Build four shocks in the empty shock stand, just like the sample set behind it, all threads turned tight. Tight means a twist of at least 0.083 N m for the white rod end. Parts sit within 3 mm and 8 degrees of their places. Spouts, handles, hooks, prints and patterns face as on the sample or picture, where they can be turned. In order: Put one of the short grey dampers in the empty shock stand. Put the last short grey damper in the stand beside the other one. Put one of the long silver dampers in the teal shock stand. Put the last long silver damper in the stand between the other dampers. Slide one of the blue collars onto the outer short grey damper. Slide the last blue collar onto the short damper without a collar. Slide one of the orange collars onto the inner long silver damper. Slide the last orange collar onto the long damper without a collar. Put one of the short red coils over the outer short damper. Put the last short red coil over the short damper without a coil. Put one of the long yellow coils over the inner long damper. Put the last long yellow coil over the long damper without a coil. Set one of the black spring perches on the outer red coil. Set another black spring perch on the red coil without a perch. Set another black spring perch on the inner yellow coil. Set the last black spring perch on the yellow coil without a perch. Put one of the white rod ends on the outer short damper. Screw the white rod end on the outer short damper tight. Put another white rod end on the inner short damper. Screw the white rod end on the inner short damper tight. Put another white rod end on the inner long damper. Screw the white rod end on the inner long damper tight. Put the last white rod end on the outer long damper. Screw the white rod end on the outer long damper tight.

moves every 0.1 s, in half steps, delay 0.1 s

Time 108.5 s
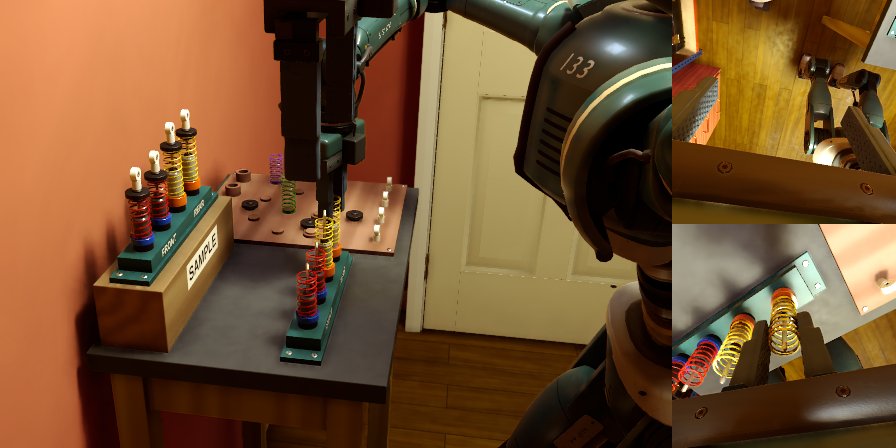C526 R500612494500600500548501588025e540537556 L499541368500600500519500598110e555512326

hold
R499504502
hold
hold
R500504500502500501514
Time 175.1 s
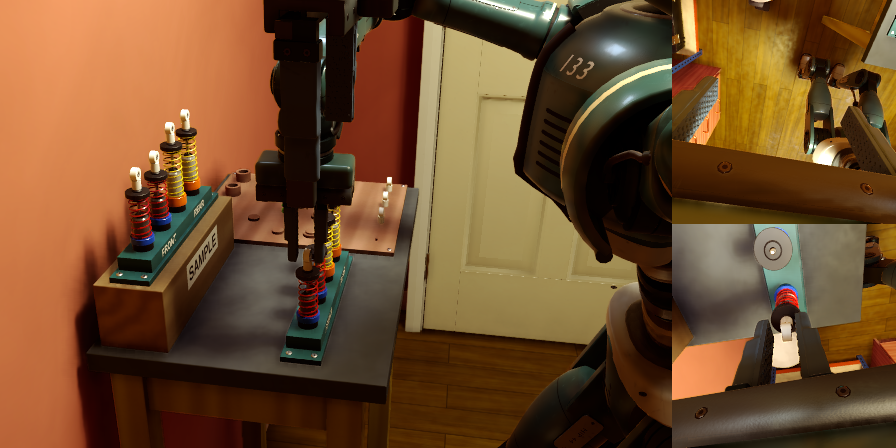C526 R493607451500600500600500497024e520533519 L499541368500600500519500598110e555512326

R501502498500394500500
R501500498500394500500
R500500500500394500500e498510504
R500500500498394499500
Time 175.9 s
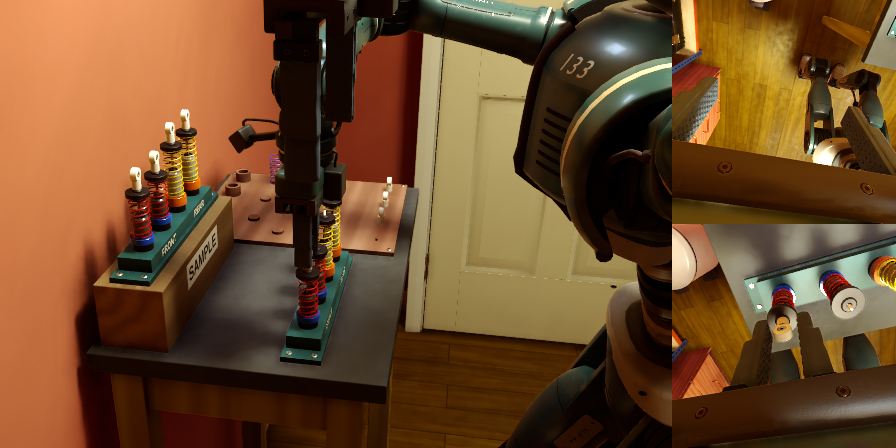C526 R493607450500600498509502600024e519540521 L499541368500600500519500598110e555512326

R500500500500394500500e499508502
R500500500500394500500
R500500500500394500500
R500500500498404499476
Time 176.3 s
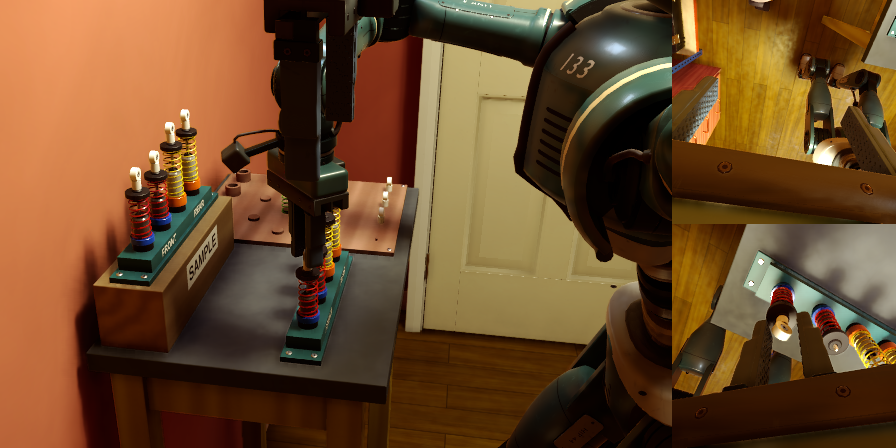C526 R494607450500600498438502578024e518542522 L499541368500600500519500598110e555512326

R500500500500458500500
R500500500500520500500
R500500500500568500500e502484496
R500500500500594500500
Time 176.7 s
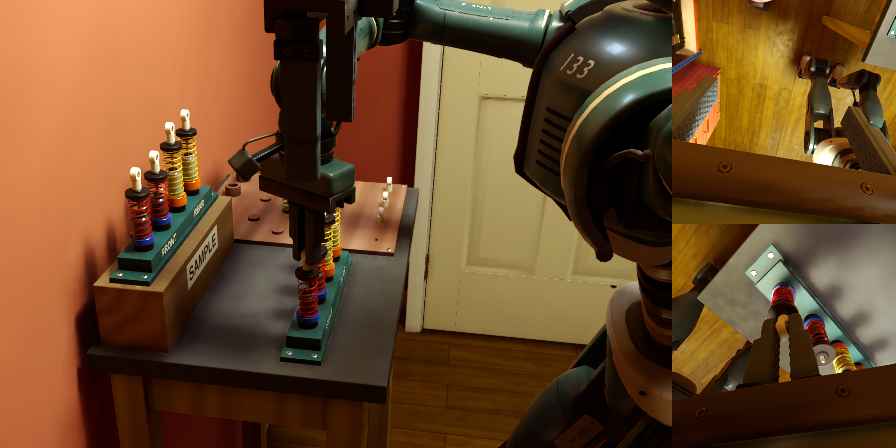C526 R494607450501600498426502567010e518543522 L499541368500600500519500598110e555512326

R500500500500604500500
R500500500500608500500
R499500502500606500500
R499500502502608501500
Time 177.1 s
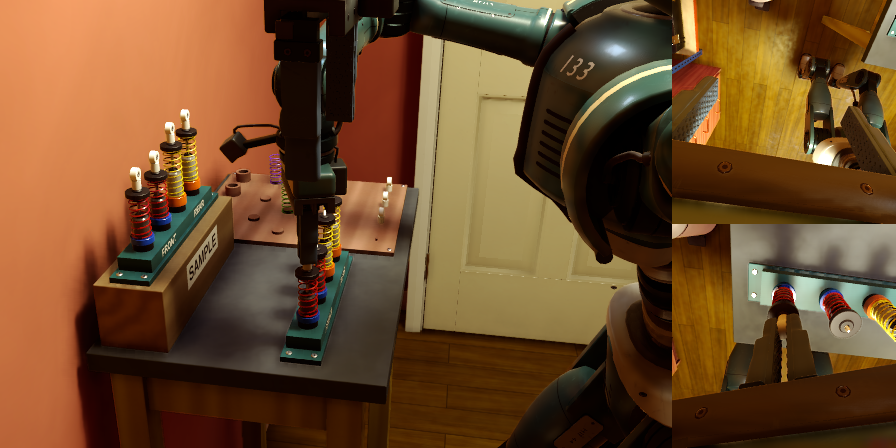C526 R494607450500600498490502599007e519540522 L499541368500600500519500598110e555512326

R497500501502608501500
R497500501502608501500
R497500501502608501500
R497500501502608501500e503480495
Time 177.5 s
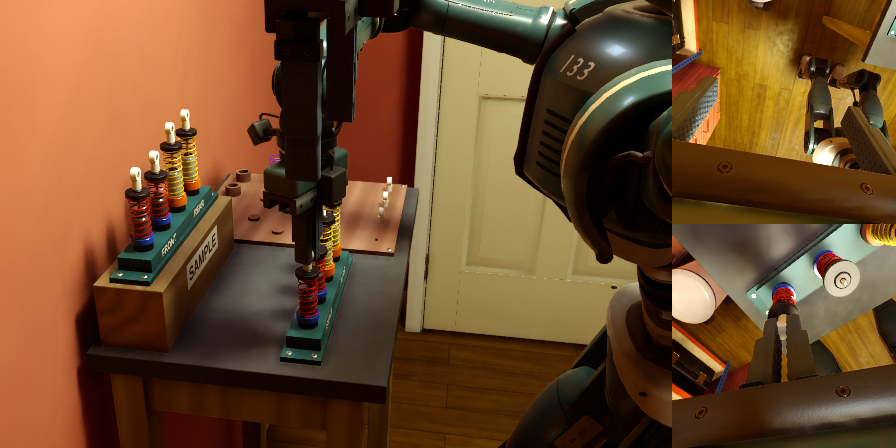C526 R494607450500600499560501580007e519538521 L499541368500600500519500598110e555512326

R497500501502608501500
R499500502501608503500
R499500502501610503500
R499500502502602501500
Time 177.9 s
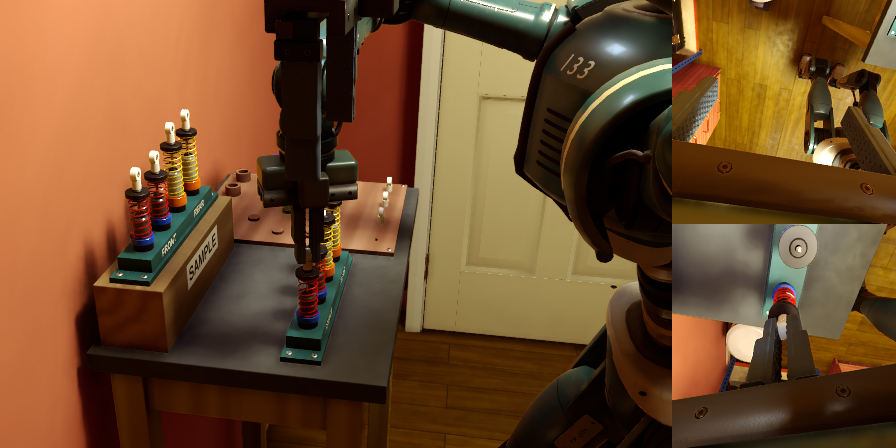C526 R494607450500600499599500517007e519535520 L499541368500600500519500598110e555512326

R497500501502566501500
R497500501502528501500
hold
hold
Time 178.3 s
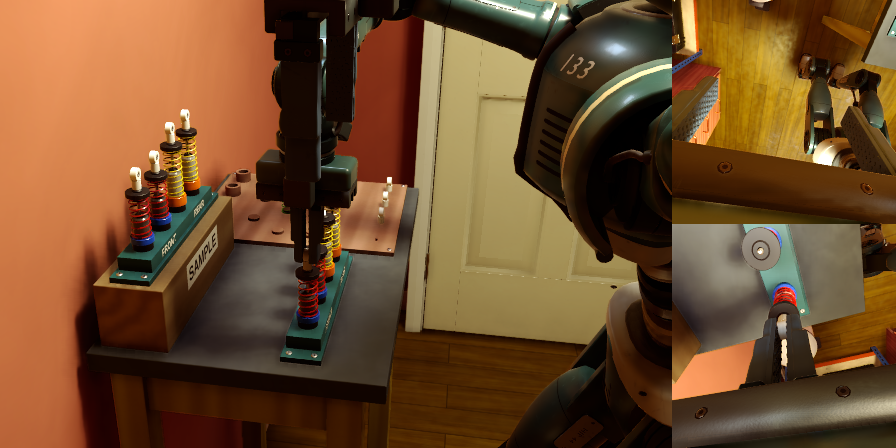C526 R494607450500600499598500479007e520533519 L499541368500600500519500598110e555512326

R498500504502502501519
Re502492496
hold
R501500498
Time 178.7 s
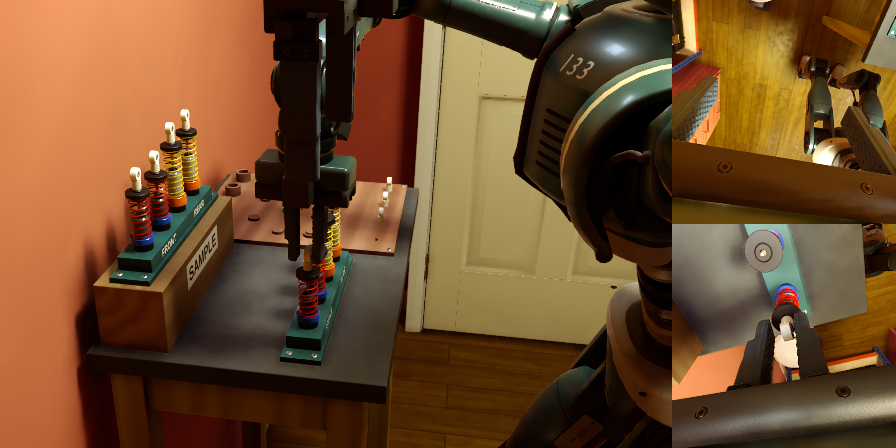C526 R493607451500600500597500478024e520533519 L499541368500600500519500598110e555512326

R501496498
R502482501
R503466506
R513456527
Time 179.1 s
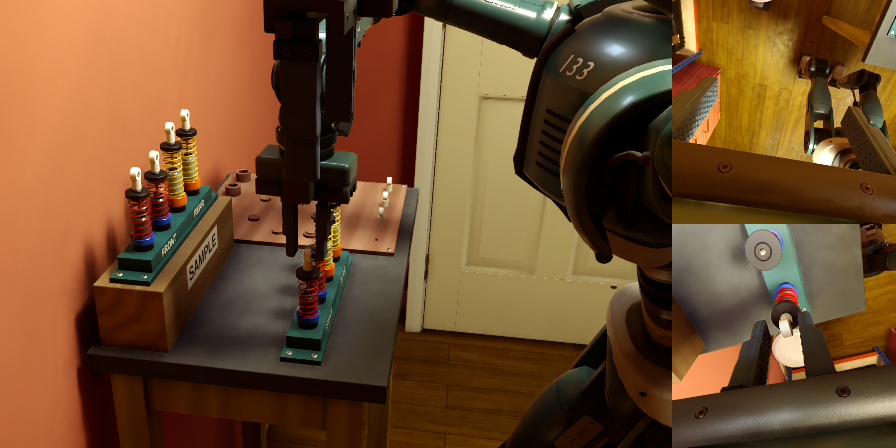C526 R494604451500600500597500478026e520532519 L499541368500600500519500598110e555512326

R521454550500498500500
R532464573
R537480589500496500500
R539496597
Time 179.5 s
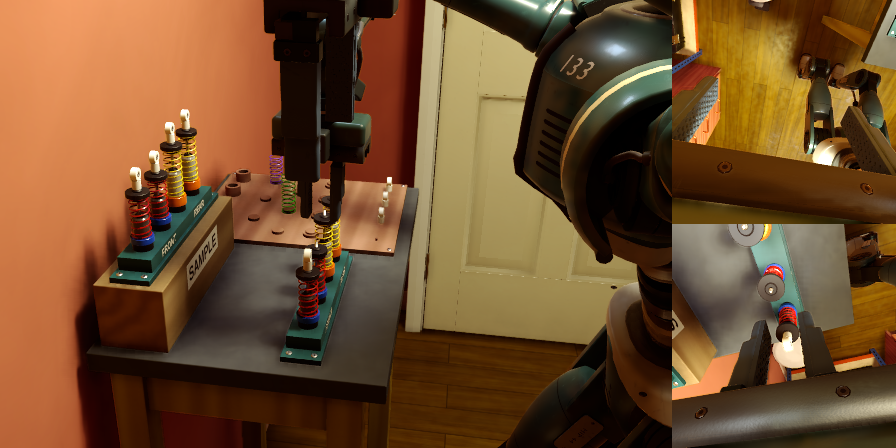C526 R498596462499600500598501479026e525527529 L499541368500600500519500598110e555512326

R538508599501498498500e554504591
R537516598501498498500e557506584
R535522597501498498500e563514583
R537526598501498498500e567522578
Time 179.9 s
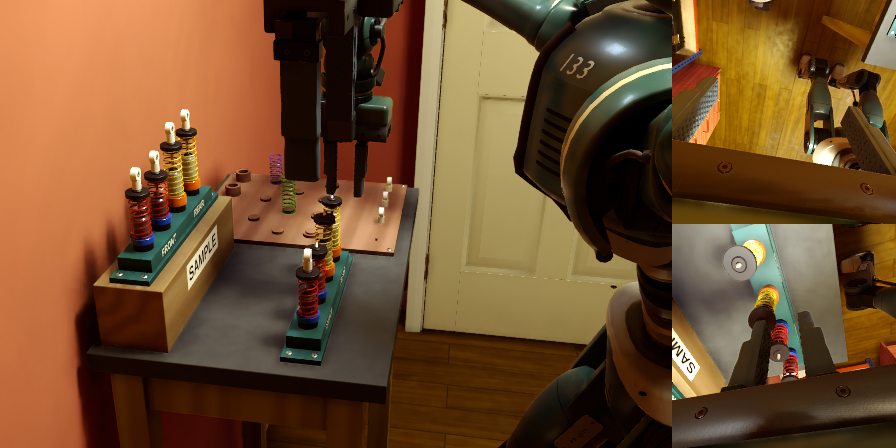C526 R506598483499600500598501481026e536527548 L499541368500600500519500598110e555512326

R535528597501496498500e572526574
R533530596e577528569
R531534595500498500500e582532563
R531536595500498500500
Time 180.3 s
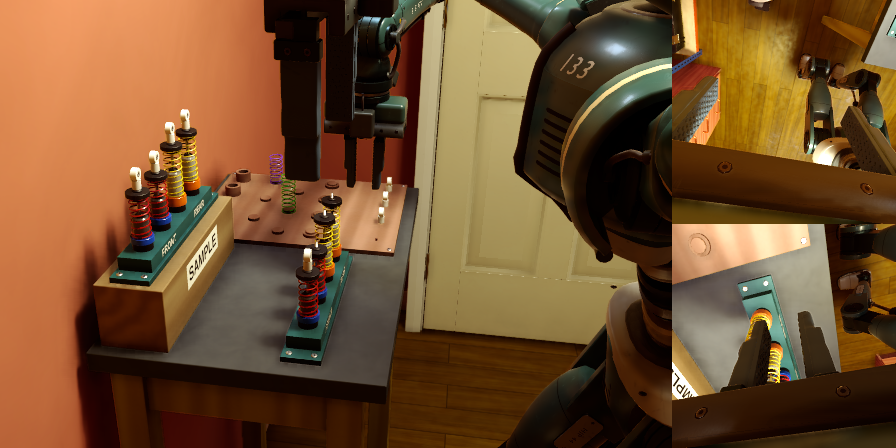C526 R513604503500600500598500482026e551533564 L499541368500600500519500598110e555512326

R530538594
R527542595501498498500
R524544592501496498500
R519544584
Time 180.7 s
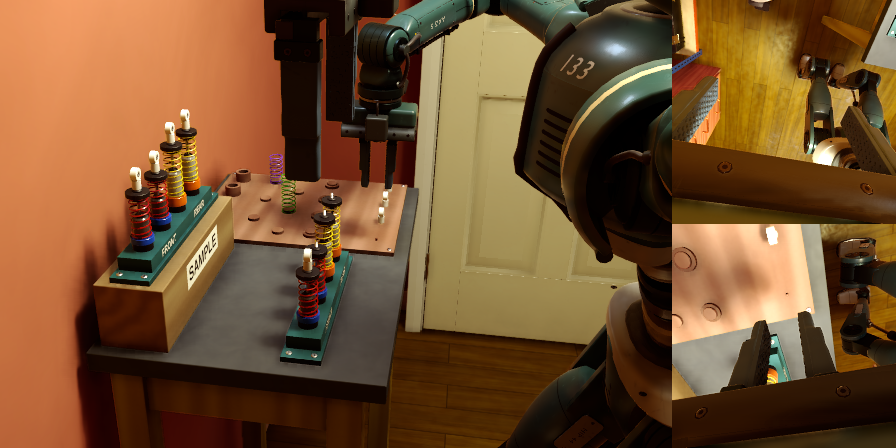C526 R518612523500600500599500484026e569541575 L499541368500600500519500598110e555512326

R513544570
R508538549
R503530529502498501500
R500516513
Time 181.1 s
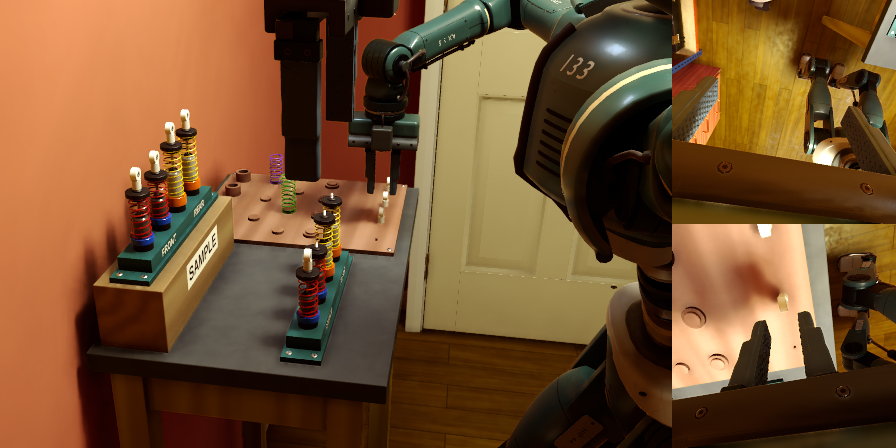C526 R521621536500600500599500485026e581548578 L499541368500600500519500598110e555512326

hold
hold
hold
R501510498500502500500
R502524496e488496496
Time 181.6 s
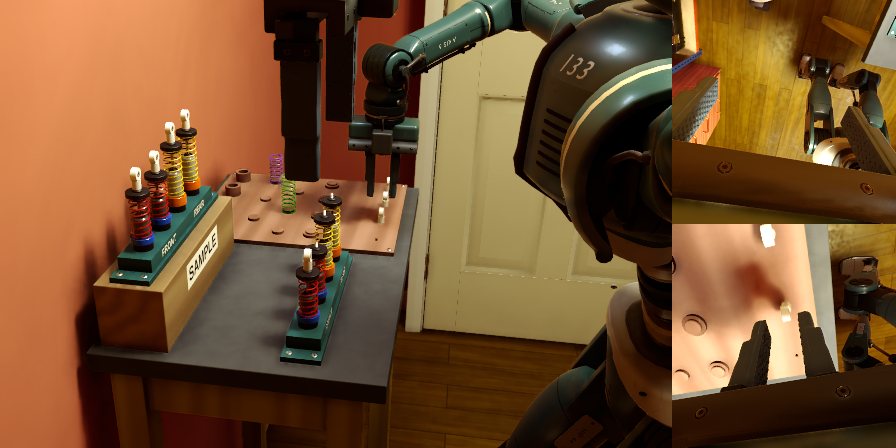C526 R521622537499600501599501486026e582548578 L499541368500600500519500598110e555512326

R501532498499502497500e486500497
R498532499e487502500
R500528500e491508500
R500522500e494510499
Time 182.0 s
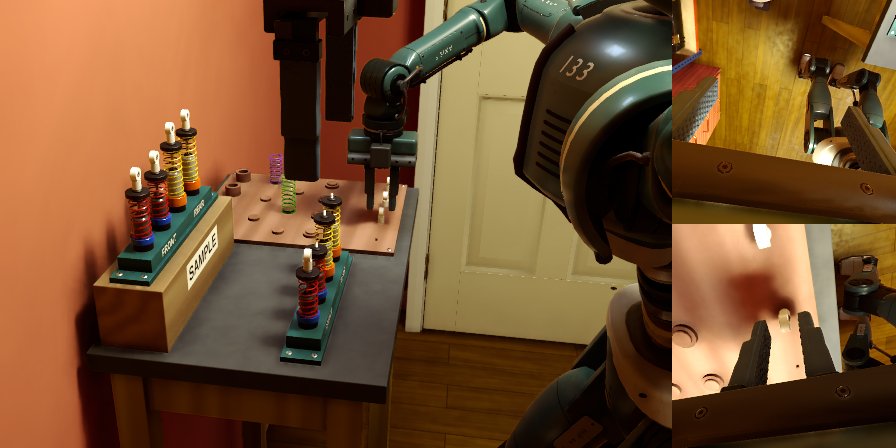C526 R521628537501600500599499485026e579549578 L499540368500600500519500598110e555512326

R500512500e500512500
Re500502500
hold
hold
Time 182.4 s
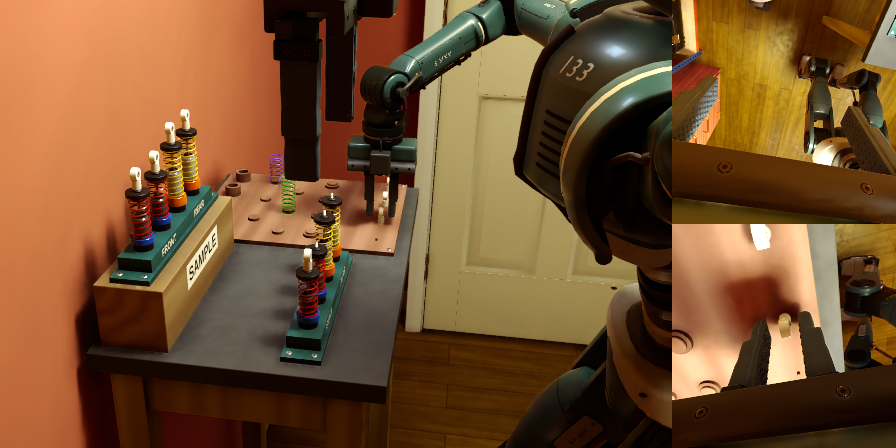C526 R521630537501600500599499485026e579550578 L499540368500600500519500598110e555512326

R500502500500500500474
hold
R500500500
hold
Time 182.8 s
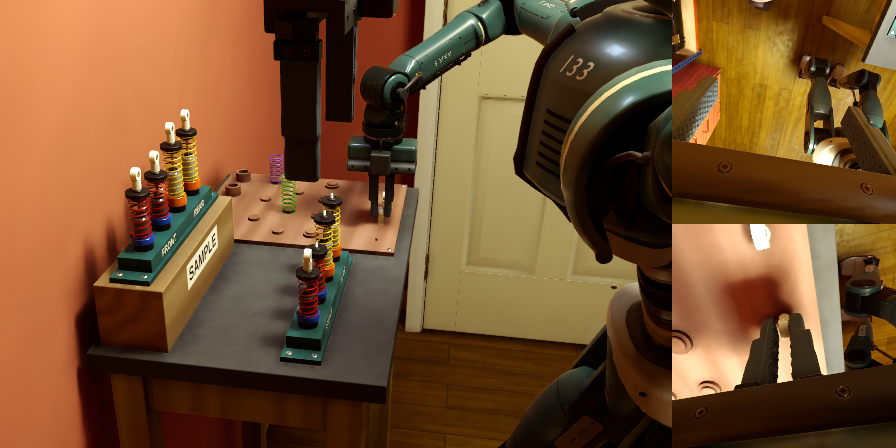C526 R521631537501600500599499485008e579550578 L499541368500600500519500598110e555512326

hold
hold
R500496500
R499478497
R497458492500498500500
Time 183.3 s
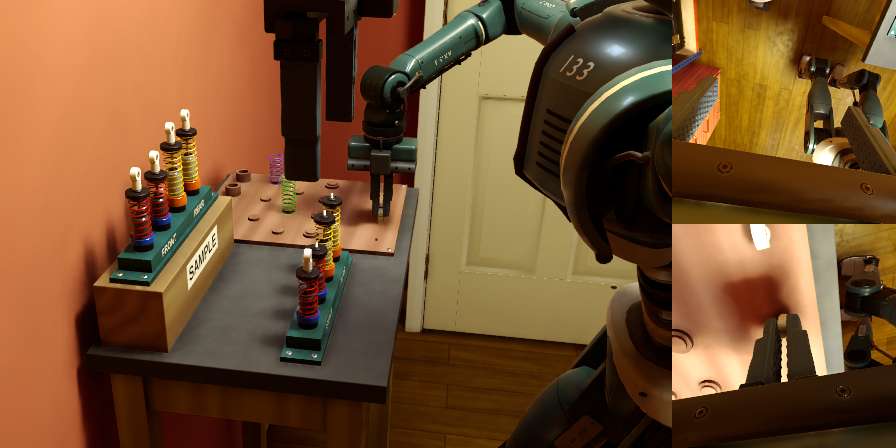C526 R521630537501600500599499485007e579550578 L499541368500600500519500598110e555512326

R490438472500494500500
R481428450500490500500
R475426428500488500500
R470432414500488500500e427458475
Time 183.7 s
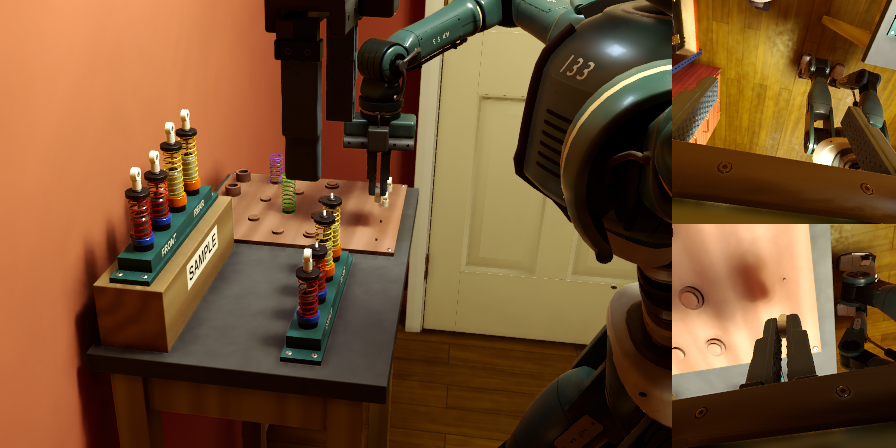C526 R518617530500600500599500490007e576546577 L499541368500600500519500598110e555512326

R468440406500486500500e417452465
R464446404500486500500e411452454
R463450402500488500500
R464454400500488500500
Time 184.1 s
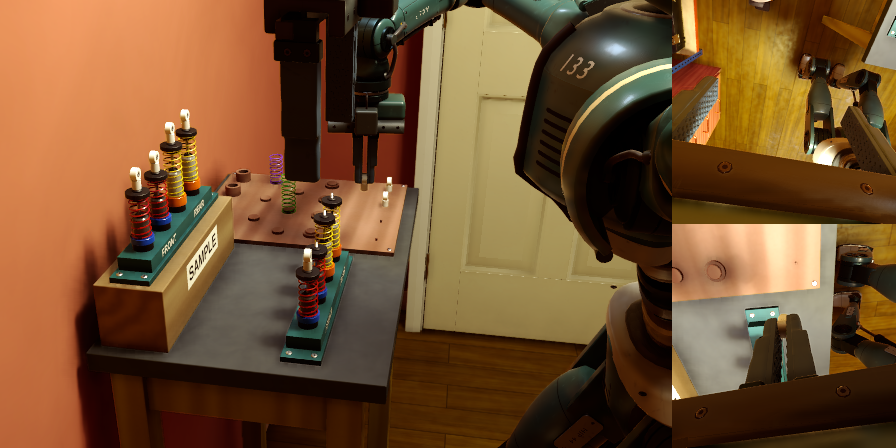C526 R512604510500600501600500499007e560537570 L499541368500600500519500598110e555512326

R463462397499486502500
R462470396499486502500
R461478394499488502500e426476418
R463486395500488500500e430482414
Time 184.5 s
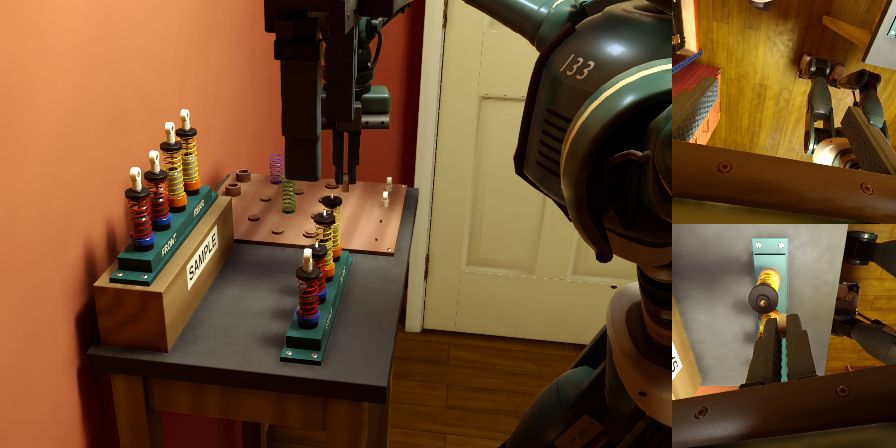C526 R504597488500600501600500509007e542531556 L499541368500600500519500598110e555512326

R463496399499488502500e438492416
R466506410497488501500e447502420
R475516435499492502500
R485518460500494500500
